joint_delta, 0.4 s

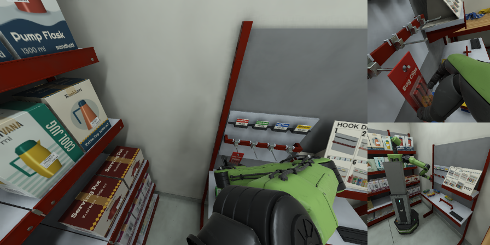R joints -50 64 122 -103 -156, 195 -551 307, 48 -62 -62, -81 -58 -4, 26, tips 15 18 124, 15 73 125, 6 44 68, -10 41 60. Torso joints 937. Base. Head -44 38. Camera 112 -61 925, 56 -55 -62, -70 -71 0

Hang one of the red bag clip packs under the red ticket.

R527504457520478485t500505500i501495499m500500500r500500500 B500500500 E500500
